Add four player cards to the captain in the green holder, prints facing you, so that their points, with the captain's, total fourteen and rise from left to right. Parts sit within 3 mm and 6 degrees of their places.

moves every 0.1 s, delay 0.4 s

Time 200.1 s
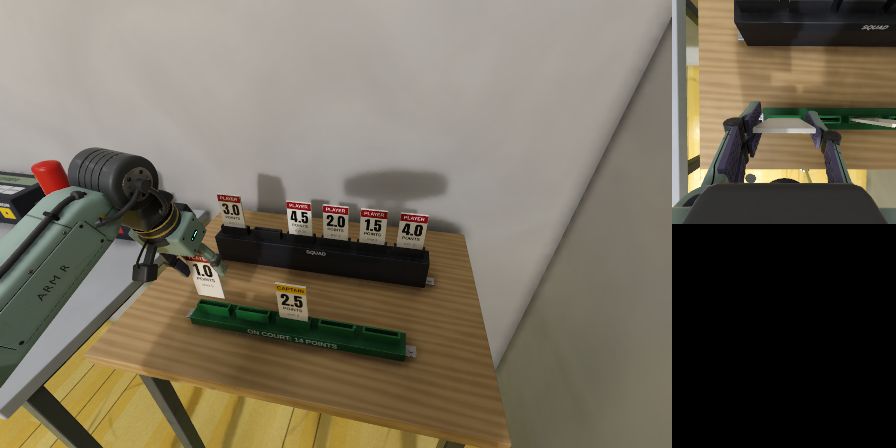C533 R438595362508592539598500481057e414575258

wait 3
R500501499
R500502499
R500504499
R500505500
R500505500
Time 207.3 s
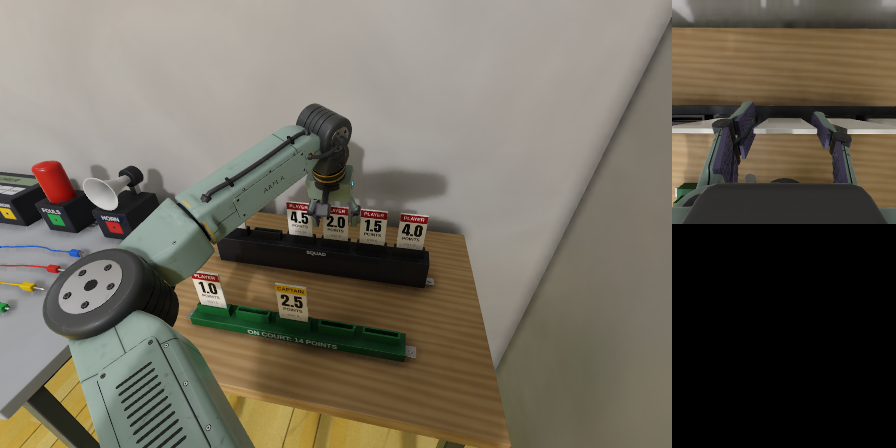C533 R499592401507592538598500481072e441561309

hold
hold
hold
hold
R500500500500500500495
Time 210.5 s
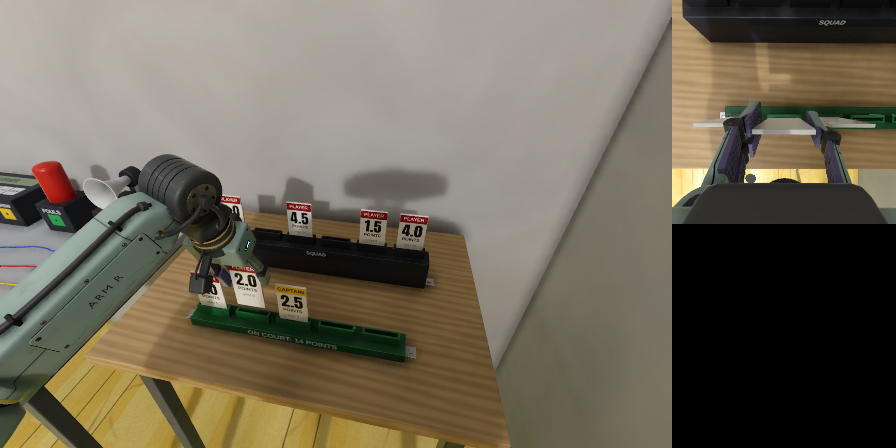C533 R458597358508592538598500481057e415575262

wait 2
R500501500
R501502500
R501503500
R501503500
R500504499
R500505499
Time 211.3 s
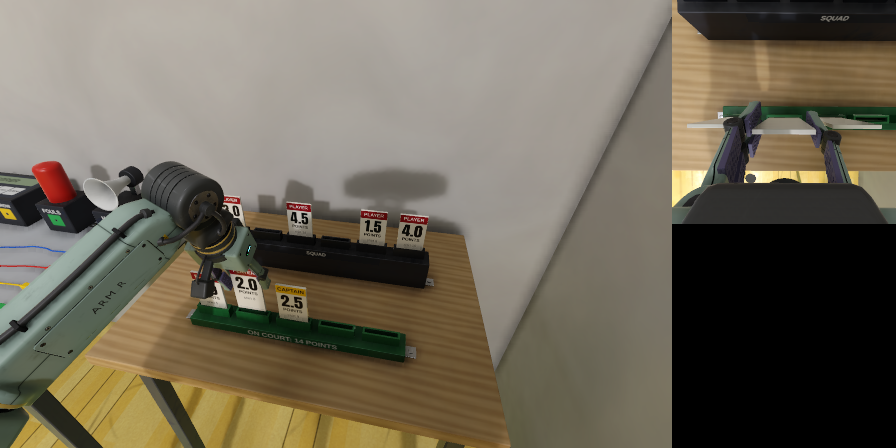C533 R458598358507592538598500481057e414577261

R500505500
R500505500e500500499
R500505500e499498498
R500505500e500501498
R500504500
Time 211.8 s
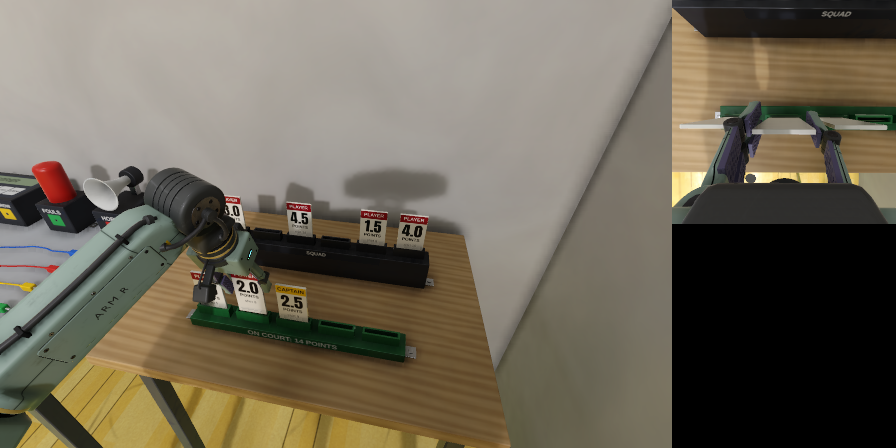C533 R459600358507592538598500481057e414578261

R500505500
R500505500
R500505500
R500505500
R500505500
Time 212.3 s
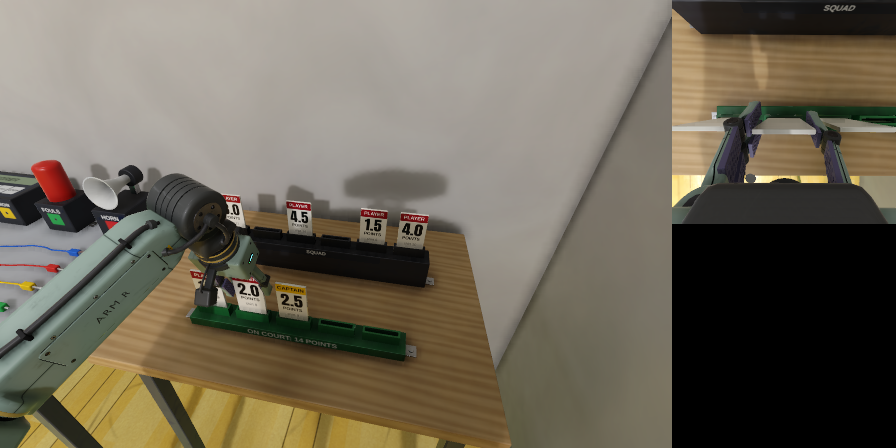C533 R459602358507592538598500481057e414578260

R500504500
R500500500
hold
hold
hold
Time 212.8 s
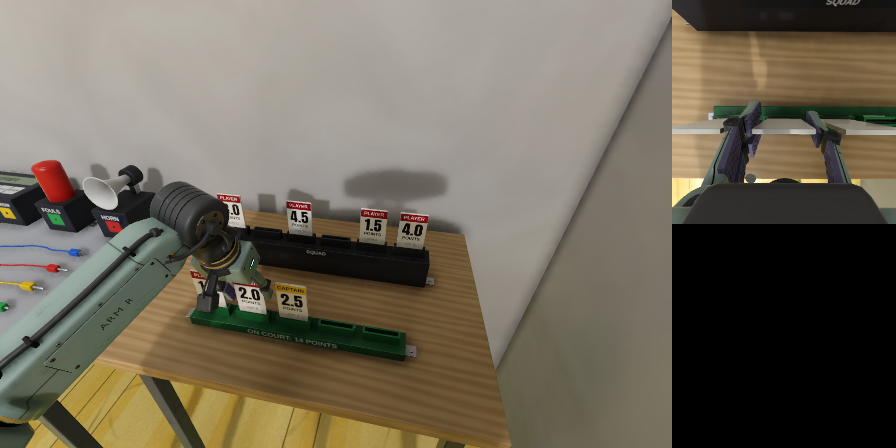C533 R459605358507592538598500481057e414580260

hold
hold
R500500500500500500510
hold
R500500500500500500514
hold
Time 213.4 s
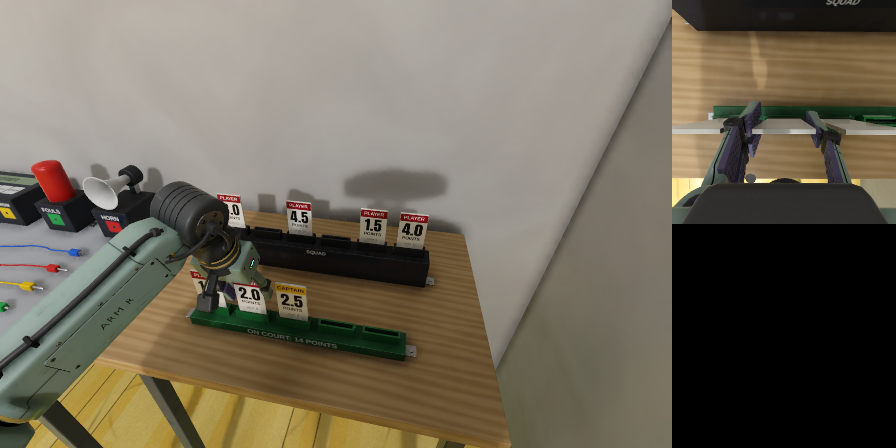C533 R459605358507592538598500481057e414580260

hold
hold
hold
hold
hold
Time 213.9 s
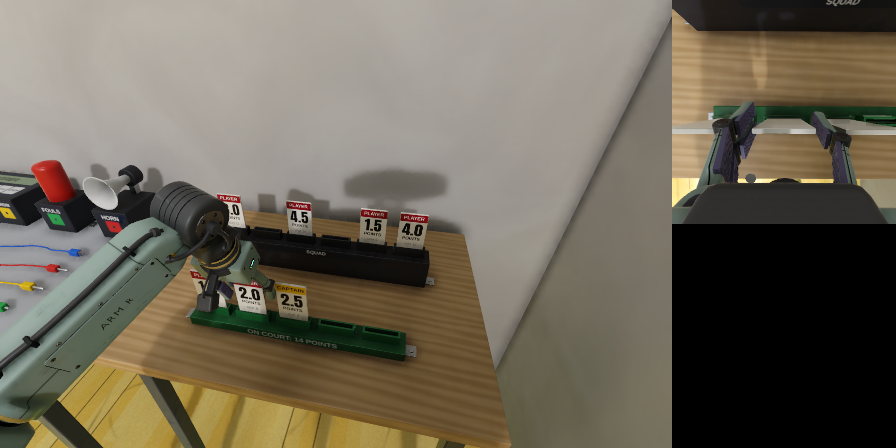C533 R459605358507592538598500481072e414580260

hold
R501492506
R503483512
R507476518
R512472521
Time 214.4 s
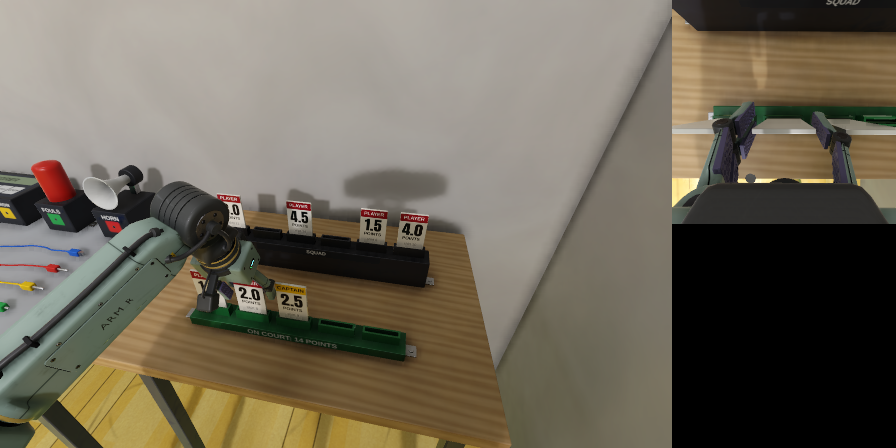C533 R459605358507592538598500481072e414580260

R525476520e509478529
R537482516e511480530
R545487514e514482533
R547490512e515483531
R548491511
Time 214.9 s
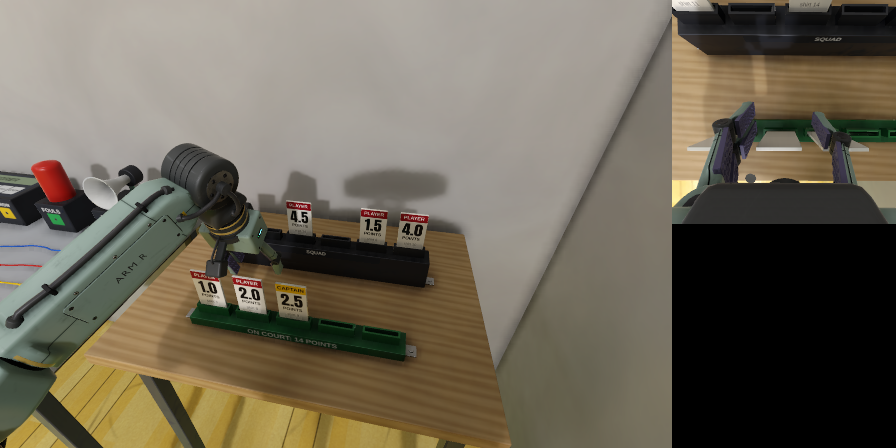C533 R463594366508592537598500481072e416573269

R549491511
R548490512
R547490512e525483531
R547491511e526484529
R548491511e529485529
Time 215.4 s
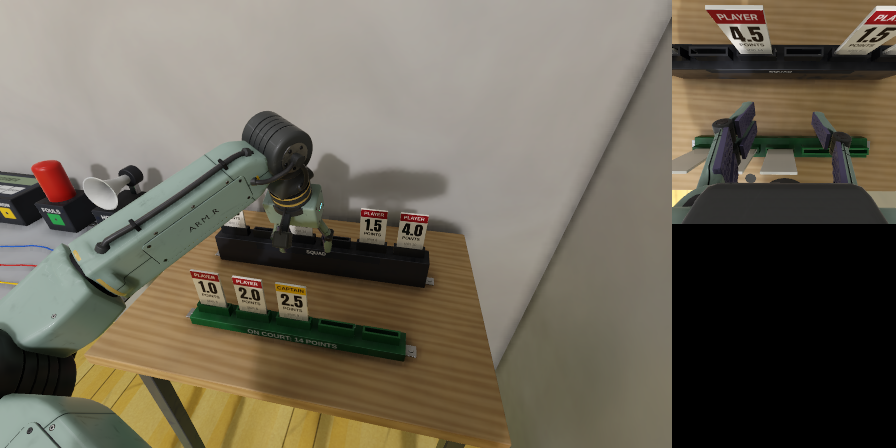C533 R488587373507592537598500481072e424563287

R547491512e531486528
R547490512e533487527
R547490511e534488525
R544491510e534489522
R535492508
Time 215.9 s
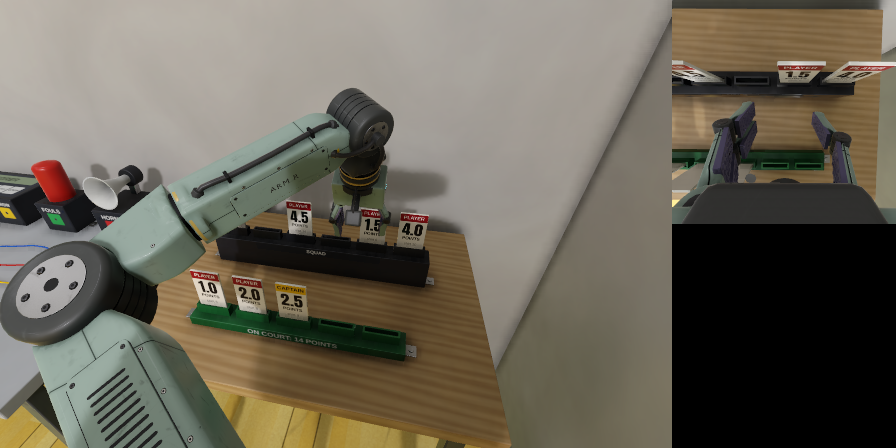C533 R514582380507593537598500481072e439554305

R525495506
R514497504
R508498502
R504499501
hold
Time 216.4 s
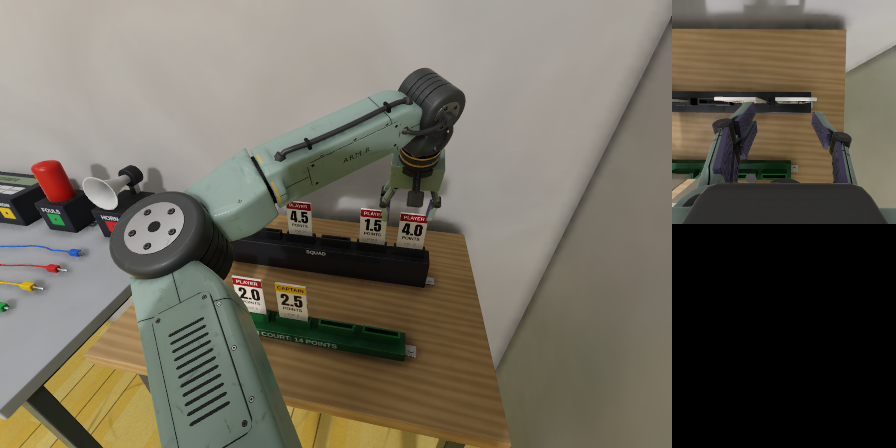C533 R537577385507593537598500481072e457548318

hold
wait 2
R500512505
R501524510
R502530512e501512505
R502529511e501511504
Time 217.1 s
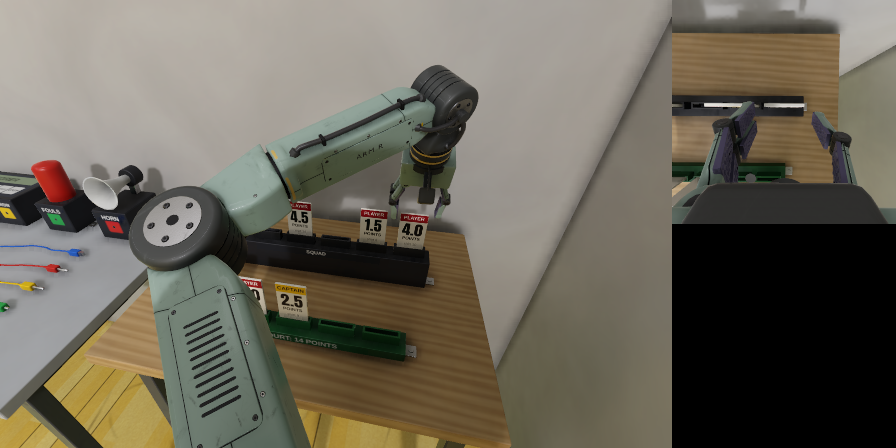C533 R540577386507592538598500481072e461548320

R502521508
R501513506
R500506503
hold
hold
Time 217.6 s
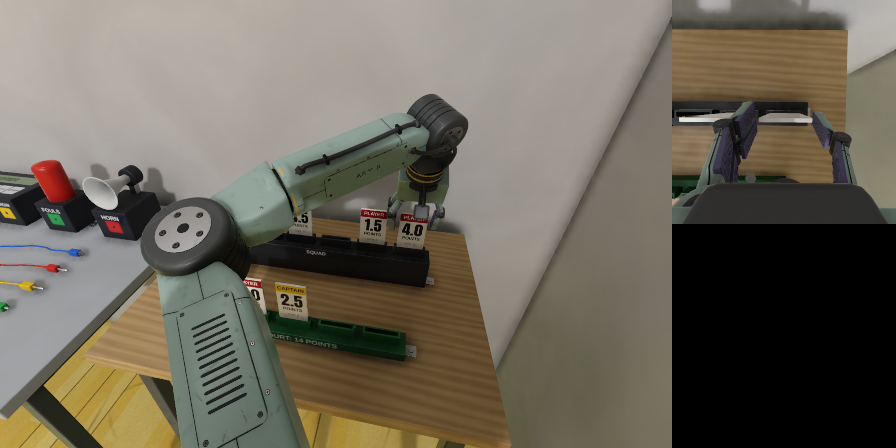C533 R541588391507592537598500481072e461553322

R500499500500500500481
hold
hold
hold
hold
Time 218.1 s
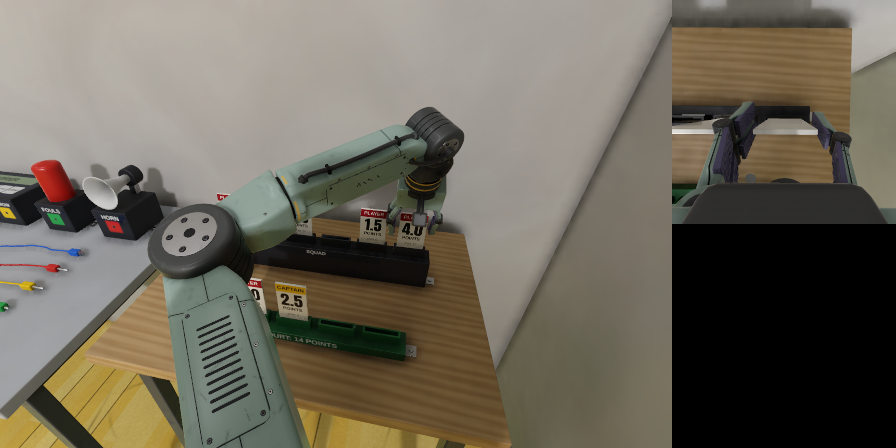C533 R541592393507592538598500481072e461555323

hold
hold
R500500500500500500495
hold
hold
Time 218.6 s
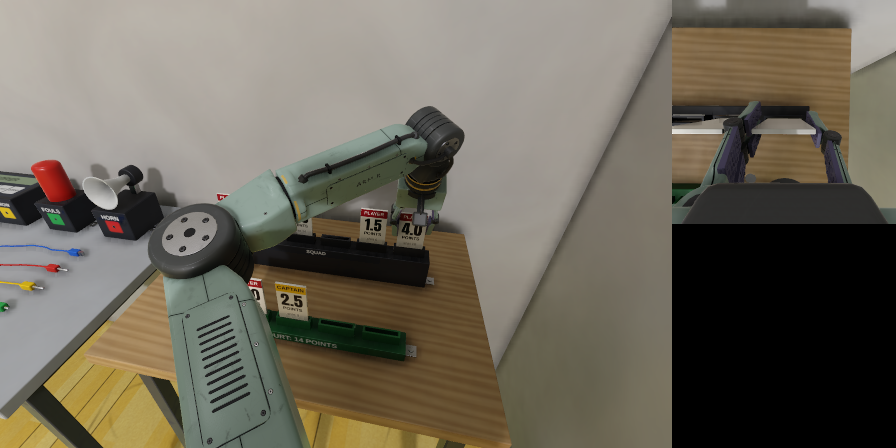C533 R541591393507592538598500481057e462555323

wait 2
R500490500
R499479499
R496470497
R492469493e497483493
R481480483e482487485
R469492473
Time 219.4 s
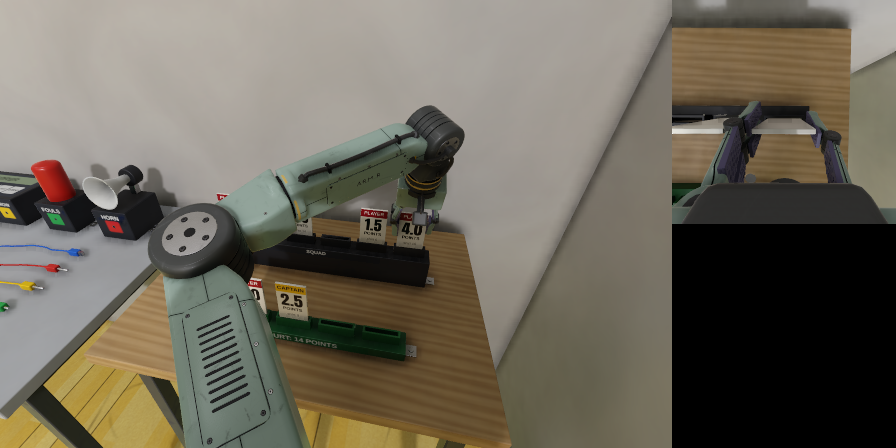C533 R541590392508592538598500481057e462554323

R463500468
R463502466
R462503465e463508470
R462503466e465507467
R463504466e467509466
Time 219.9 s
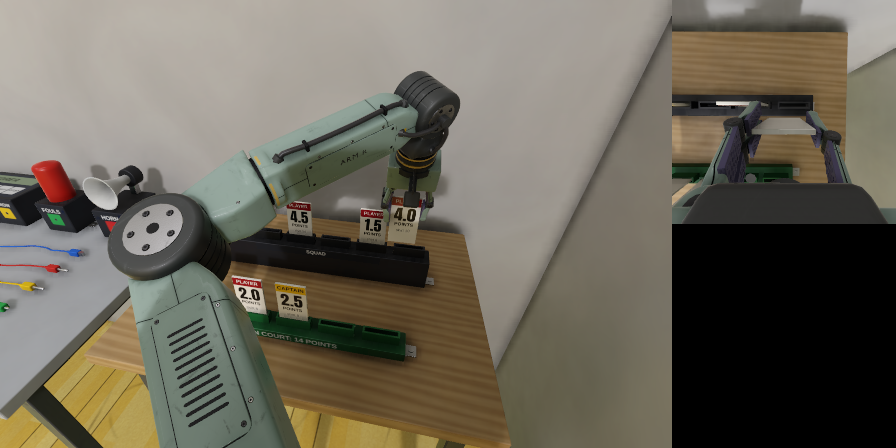C533 R533578385507592538598500481057e454549317

R464506466e469512465
R468511464e471515464
R475517465e476516467
R484524473
R490529481
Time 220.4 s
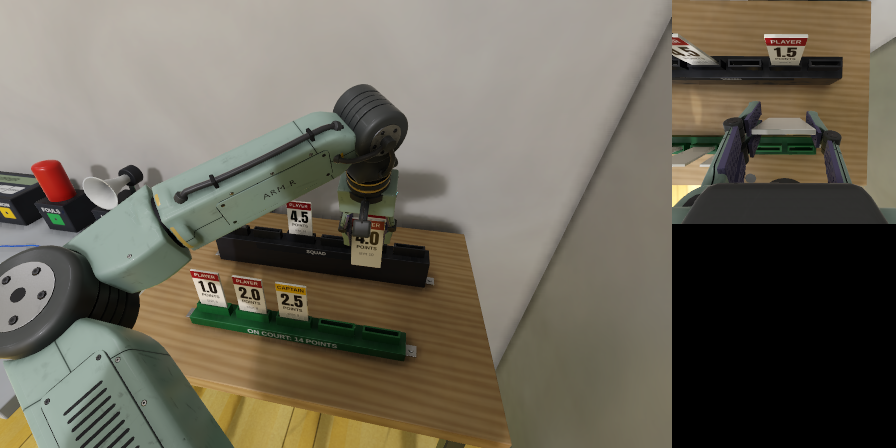C533 R512579366508592538598500481057e435553299

R495528490
R499524497
R501516500
R500509500
hold
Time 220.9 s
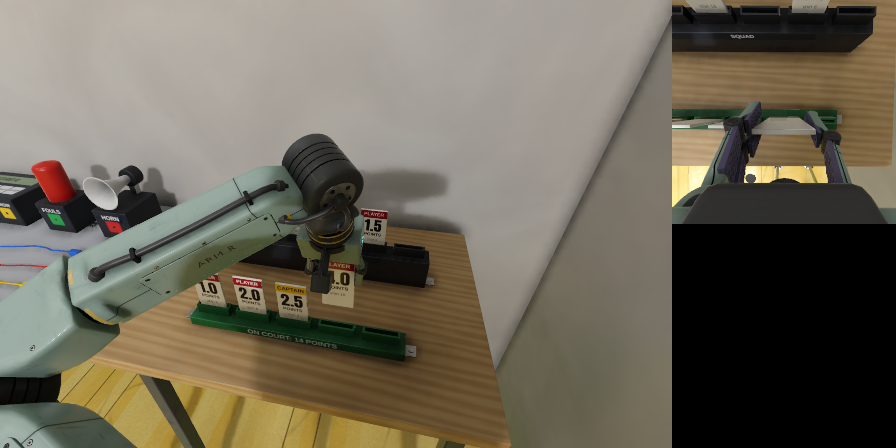C533 R500590351507592538598500481057e422563284

hold
hold
hold
hold
R501501500
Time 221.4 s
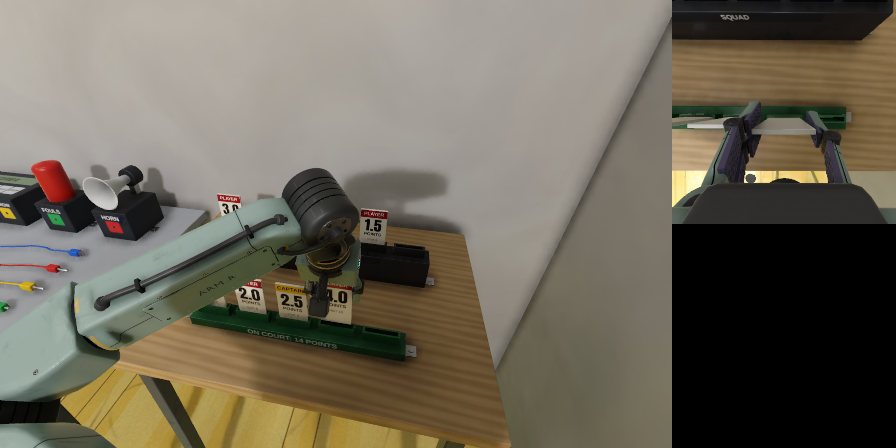C533 R500598350507592538598500481057e421568282

R501502499
R501503499
R500504500
R500505500
R500505500
R500504500
R500504500
R500505500e499500498
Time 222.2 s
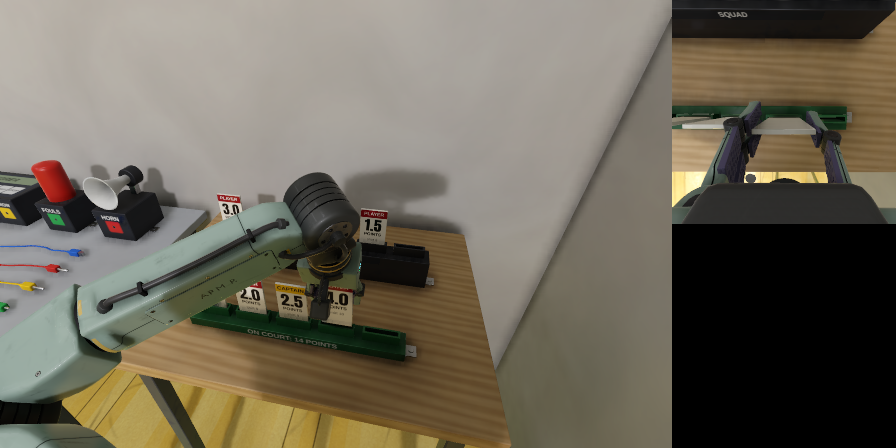C533 R500599350507592538598500481057e421568282

R500505500e499500498
R500505500e500500499
R500505500
R500504500
R500504500
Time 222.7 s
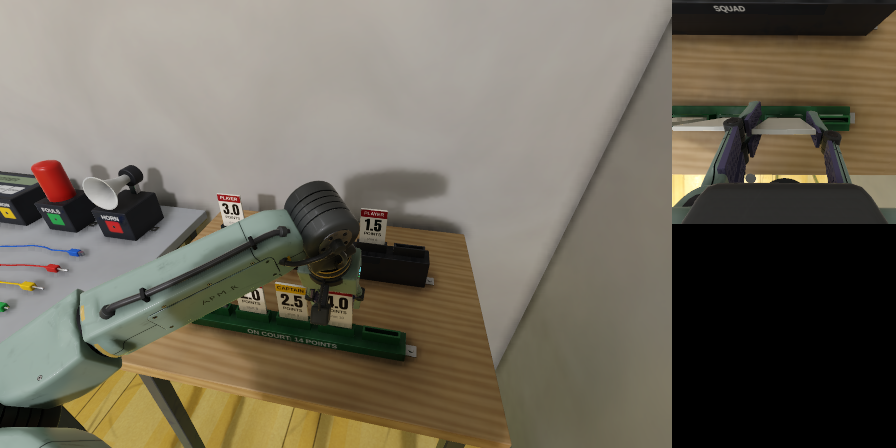C533 R500602350507592537598500481057e421569282

R500505500
R500506500
R500504500
R500500500
hold
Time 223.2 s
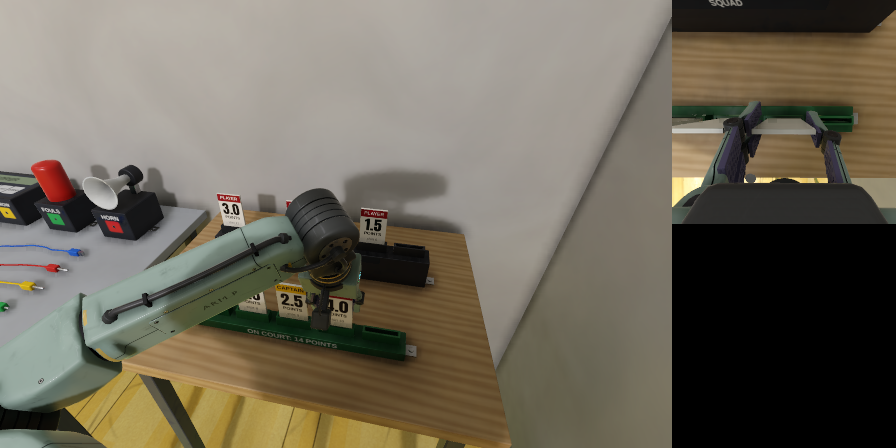C533 R500604350507592538598500481057e421570282

hold
hold
hold
hold
R500500500500500500510
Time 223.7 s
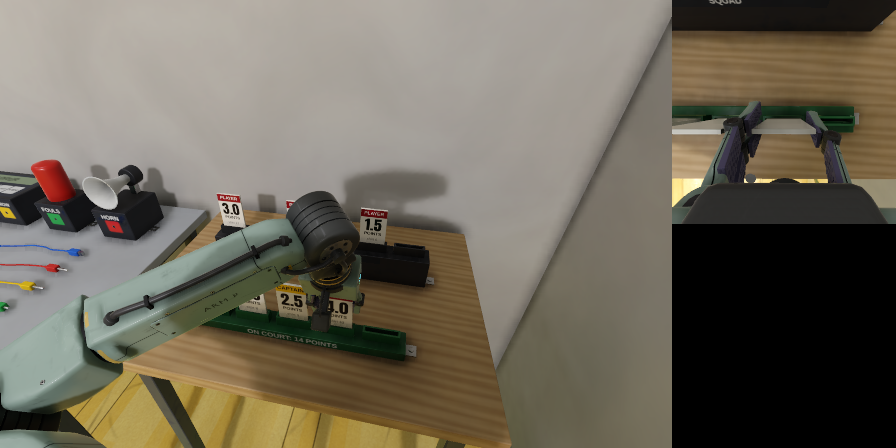C533 R500605350507592538598500481057e421571282

hold
R500500500500500500515
hold
hold
hold
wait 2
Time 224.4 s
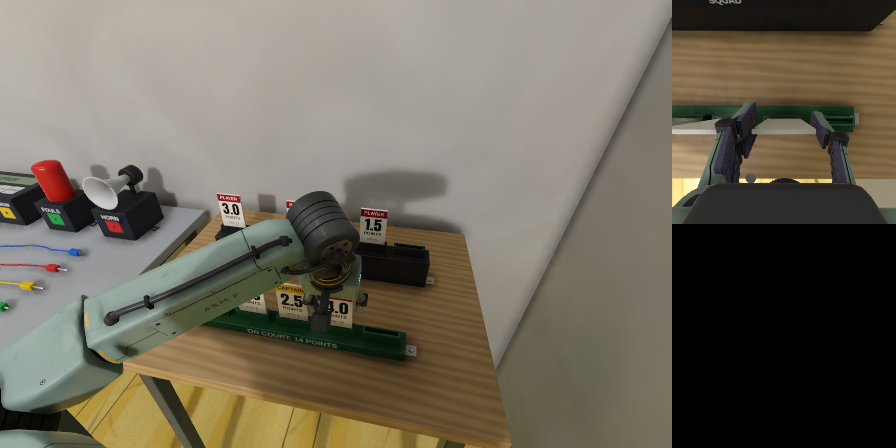C533 R500605350507592538598500481072e421571282

R501492506
R502483512
R502475519
R500471526
R493474532e509487514
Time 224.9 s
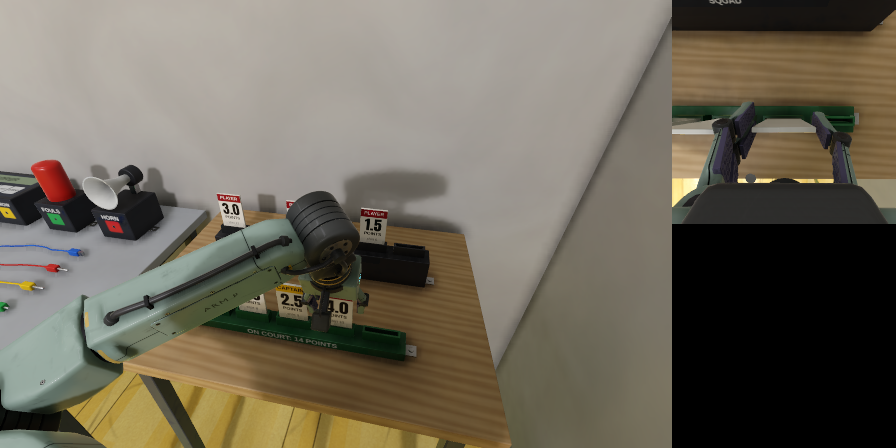C533 R500604350507592537598500481072e421571282

R484479537e507490510
R478482539e506492508
R476483540e507495510
R475483541e508494511
R475484541e510493513
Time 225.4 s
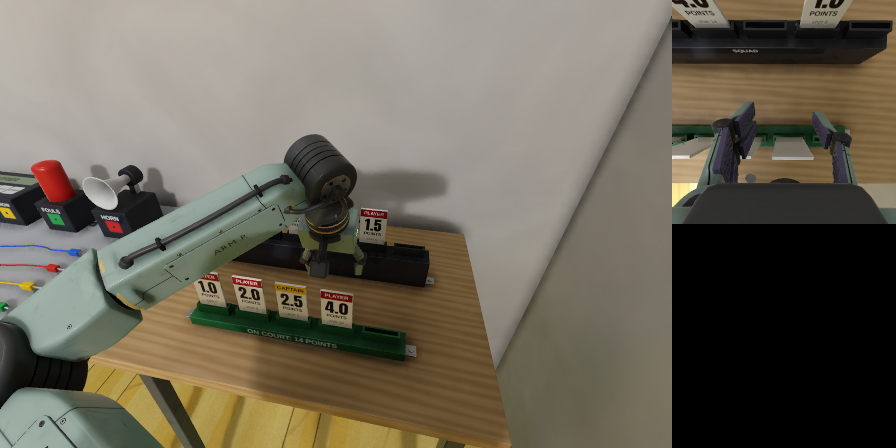C533 R499591364507593537598500480072e425564289

R475484540e512492515
R477485538e512492514
R481488531
R487492522
R492495513
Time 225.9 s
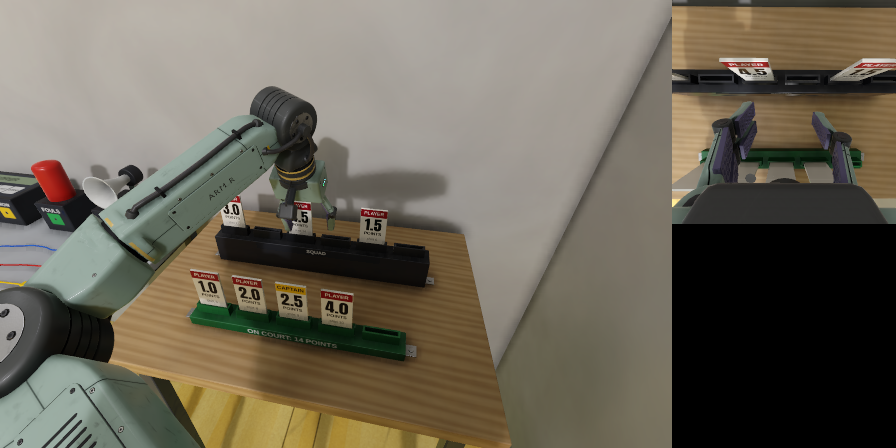C533 R485582386508593537598499480072e430560296

R496497507
hold
hold
hold
hold
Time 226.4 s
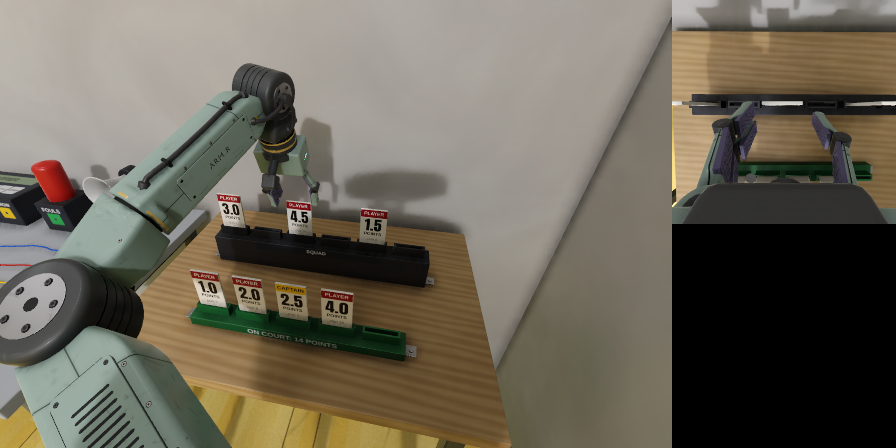C533 R478577398508593537598500480072e435557302

hold
R500512505
R501524510
R502531513
R503529512e501512504
R502522509
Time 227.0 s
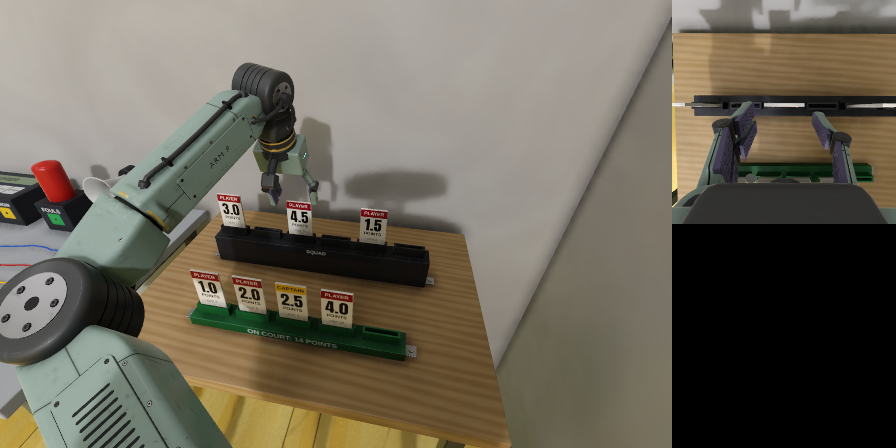C533 R477577399507592538598500481072e435557302

R501513505
R500506502
R500501500
hold
R500500500500500500481
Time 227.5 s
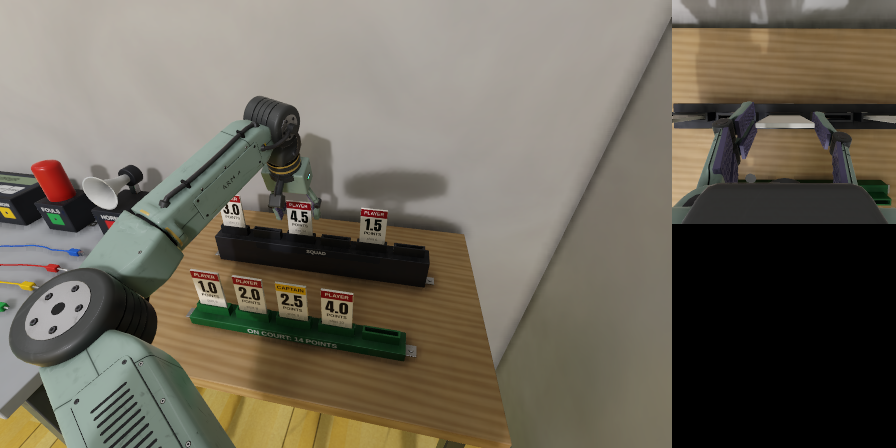C533 R478590404507592537598500481072e436564305

hold
hold
hold
hold
hold
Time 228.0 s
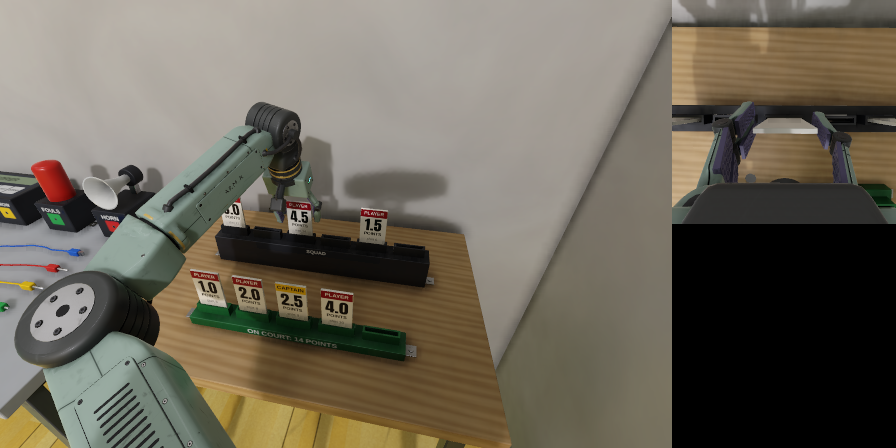C533 R478592405507592538598500481072e436565305

hold
R500500500500499500495
hold
R500500500500500500500
hold
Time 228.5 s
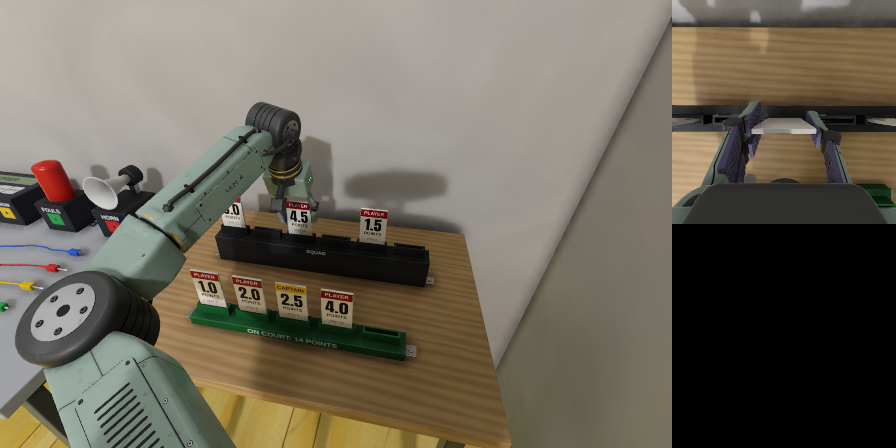C533 R478592405508592537598500480057e436565305

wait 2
R500489500
R500478499
R503469496
R508469491e504481499
R519478479e498485493
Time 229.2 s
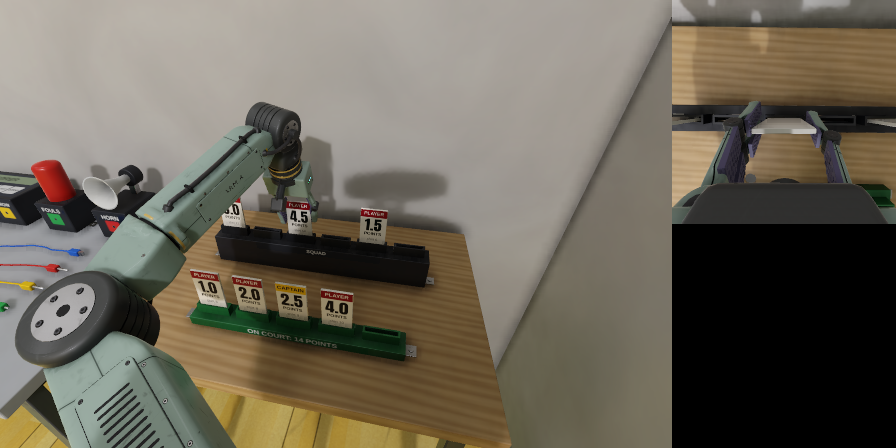C533 R478592405507592538598500481057e436565305

R529492467e493494490
R533500462e492499490
R534502461e493499491
R535503459e495498493
R535502460e497496495
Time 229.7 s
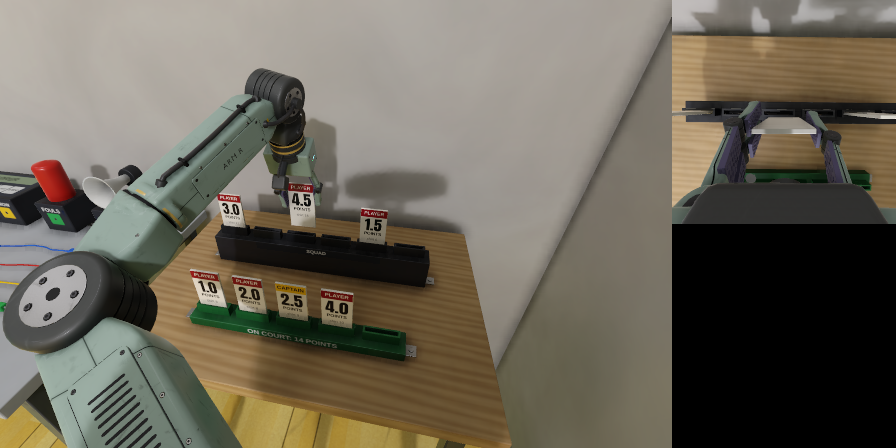C533 R483578400507592538598500481057e437557304

R535502460e500495498
R535502460e502494500
R535503460e503494502
R533504459e504493502
R525509458e500497499
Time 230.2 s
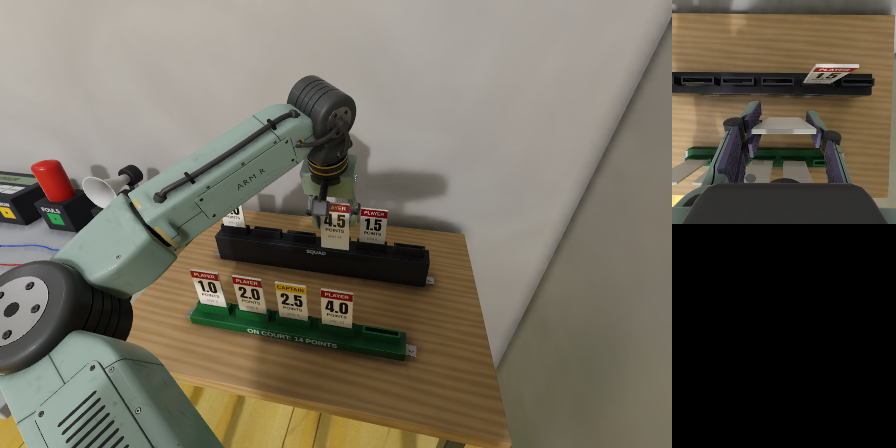C533 R501579379507592538598500481057e434556300

R517516459e496502496
R509524466e493507494
R504529476e492512495
R501529488e493514497
R500525496e496512499
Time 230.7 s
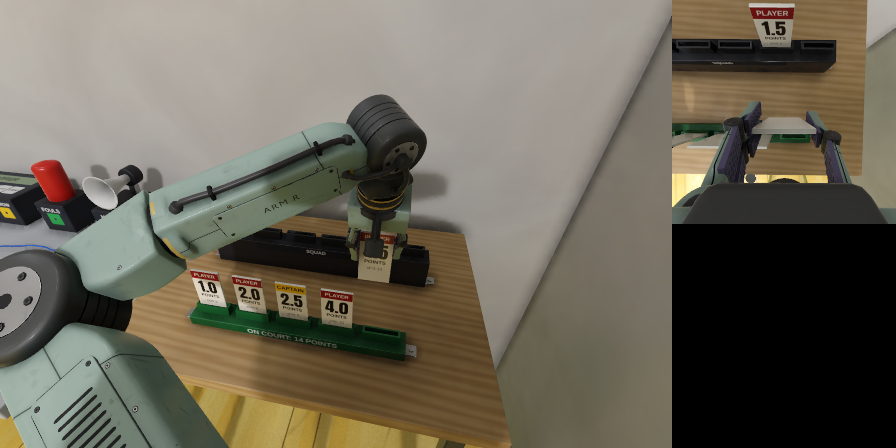C533 R518581357507592538598500481057e435552299

R500517499
R500509500
hold
hold
R500500500
